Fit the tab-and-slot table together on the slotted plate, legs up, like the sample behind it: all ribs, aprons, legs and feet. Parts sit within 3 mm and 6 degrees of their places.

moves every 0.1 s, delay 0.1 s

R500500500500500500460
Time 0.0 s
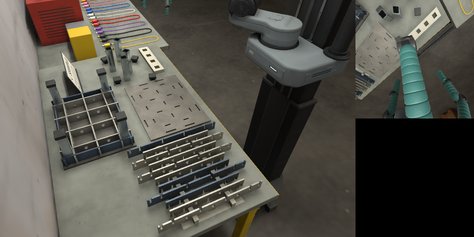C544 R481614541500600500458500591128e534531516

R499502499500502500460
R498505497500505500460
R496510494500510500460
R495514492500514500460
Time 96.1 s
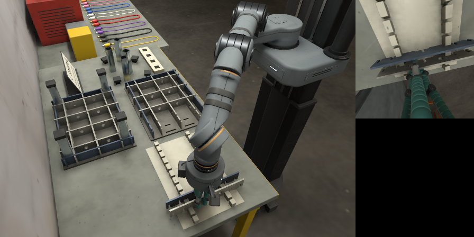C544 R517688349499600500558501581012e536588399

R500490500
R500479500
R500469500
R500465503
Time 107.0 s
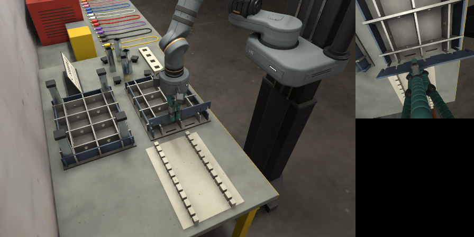C544 R496675431500600499558501581011e523555459

hold
hold
hold
R500502500500500499500
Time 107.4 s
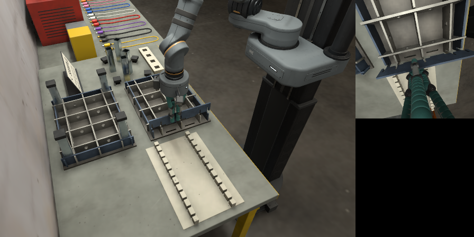C544 R496676431499600500558500581011e522556458

R500505500501500498500
R500506500
R500507500
R501509500
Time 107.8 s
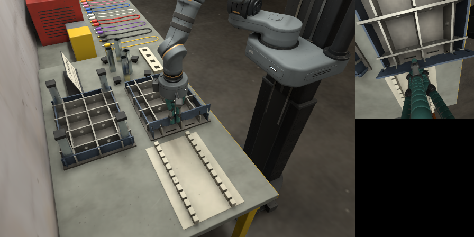C544 R496679431501600501558499581011e521558457

R501511500
R500511500
R500510500
R500509501
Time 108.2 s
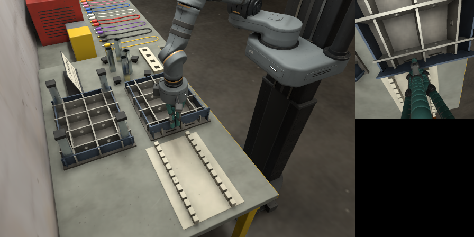C544 R496684431501600501558499581011e520562455

R501508501
R501507500
R501505500e500507500
R500503500
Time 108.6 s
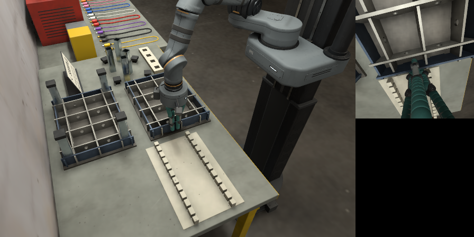C544 R496688431501600500558499581011e519565454

hold
hold
R501501501500500500510
R501501501500500500509
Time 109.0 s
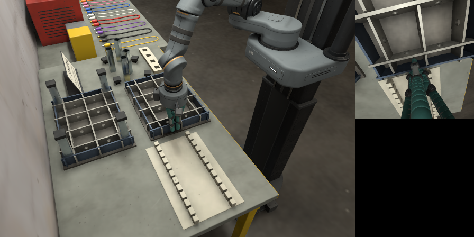C544 R496689431501600501558499581011e519566454

hold
hold
hold
hold
R500489500
